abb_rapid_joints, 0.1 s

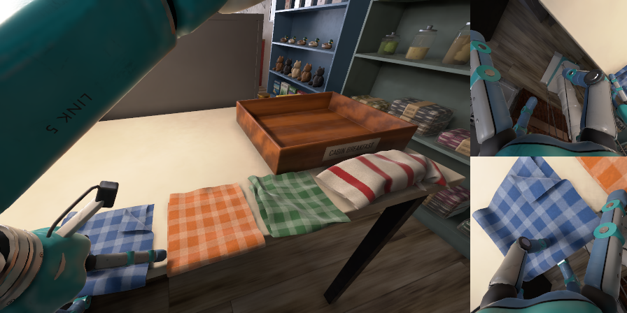R joints 87 -2 -103 88 -116 75 131, 347 64 13, 35 -10 -93, -90 25 -36, 7, tips 0 -6 120, 93 0 111, 0 15 121, -91 0 113. L joints 105 91 -123 132 -89 59 35, 323 364 160, 1 -1 -100, 95 -32 1, 58, tips 0 35 123, 96 0 108, 0 -36 123, -96 0 108. Torso joints 528. Base. Head -31 35. Camera 151 -46 289, 69 -43 -58, -52 -85 0
T_ROB_R: MoveAbsJ [87.2,-1.6,-103.3,87.6,-116.2,74.6,131.4], vmax, fine, tool0;
T_ROB_R: g_MoveTo 6.8;
T_ROB_R: Set_thumb [0.0,-5.6,120.3];
T_ROB_R: Set_index [93.2,0.0,111.3];
T_ROB_R: Set_middle [0.0,14.7,120.5];
T_ROB_R: Set_ring [-90.7,0.0,113.3];
T_ROB_L: MoveAbsJ [105.4,91.2,-122.6,131.9,-88.7,58.6,35.2], vmax, fine, tool0;
T_ROB_L: g_MoveTo 58.3;
T_ROB_L: Set_thumb [0.0,35.5,122.7];
T_ROB_L: Set_index [96.5,0.0,108.3];
T_ROB_L: Set_middle [0.0,-36.2,123.0];
T_ROB_L: Set_ring [-96.5,0.0,108.3];
Set_torso [528.1];
Set_base [0.0,0.0,0.0];
Set_head [-31.5,35.4];

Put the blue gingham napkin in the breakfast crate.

T_ROB_R: MoveAbsJ [86.6,-1.0,-102.6,87.1,-115.0,73.6,129.7], vmax, fine, tool0;
T_ROB_R: g_MoveTo 1.6;
T_ROB_R: Set_thumb [0.0,-3.6,119.3];
T_ROB_R: Set_index [91.2,0.0,113.3];
T_ROB_R: Set_middle [0.0,10.6,118.5];
T_ROB_R: Set_ring [-91.7,0.0,113.3];
T_ROB_L: Set_thumb [0.0,35.2,123.2];
T_ROB_L: Set_index [95.7,0.0,108.7];
T_ROB_L: Set_middle [0.0,-35.9,123.0];
T_ROB_L: Set_ring [-95.6,0.0,108.8];
